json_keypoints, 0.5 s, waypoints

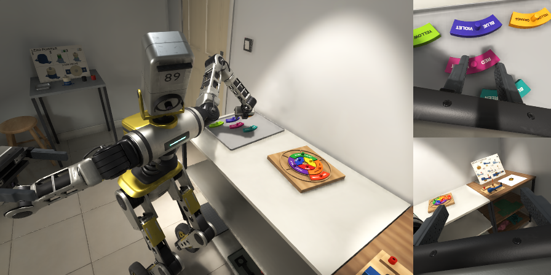R 162 -399 451, 73 68 -7, 68 -73 3, 110. L -56 672 83, -49 41 -77, 64 77 0, 40. Base. Camera 639 -448 786, -55 63 -55, 74 67 3
{"right": {"points": [74.0, -480.1, 459.6, 117.5, -351.1, 449.4, 206.0, -446.2, 453.1]}, "left": {"points": [2.0, 623.7, 175.5, -37.1, 695.4, 82.7, -75.6, 649.4, 82.7]}, "base": [0.0, 0.0, 0.000]}

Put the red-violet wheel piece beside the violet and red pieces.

{"right": {"points": [75.0, -479.4, 459.7, 118.5, -350.4, 449.5, 207.0, -445.5, 453.2]}, "left": {"points": [-9.2, 631.6, 157.9, -56.0, 700.7, 66.7, -90.3, 651.6, 66.7]}, "base": [-0.1, -0.1, 0.000]}
